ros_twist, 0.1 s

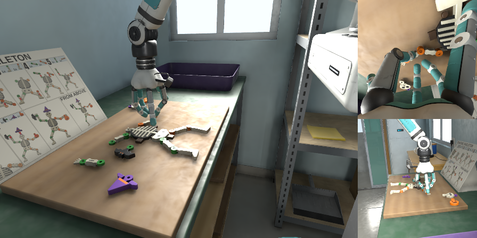R 610 -90 55, 0 -1 -100, 97 24 0, 21, tips 0 -19 147, 109 -35 133, 11 15 146, -11 14 146, -113 -37 129. Base. Camera 270 527 325, 33 -86 -39, -94 -35 -4

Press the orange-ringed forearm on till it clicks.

twist: {linear: {x: 0.025, y: 0.063, z: 0.000}, angular: {x: 0.08, y: 0.00, z: -0.28}}
gripper: {position: 0.021}
thumb: {thumb_x: 0.000, thumb_y: 0.000, thumb_z: 0.000}
index: {index_x: 0.000, index_y: 0.000, index_z: 0.000}
middle: {middle_x: 0.000, middle_y: 0.000, middle_z: 0.000}
ring: {ring_x: 0.000, ring_y: 0.000, ring_z: 0.000}
little: {little_x: 0.000, little_y: 0.000, little_z: 0.000}
cmd_vel: {linear: {x: 0.000, y: 0.000}, angular: {z: 0.00}}
